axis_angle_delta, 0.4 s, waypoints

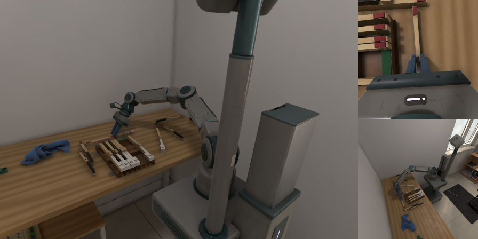R 720 127 31, 1 55 -84, 100 0 0, 11. Base. Camera -376 561 649, 70 -58 -41, -62 -78 5

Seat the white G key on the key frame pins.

position: -1.8 0.2 6.8; rotation: 0.00 -0.01 -1.00 6.9; gripper: 0.0
base: 0.0 0.0 0.0
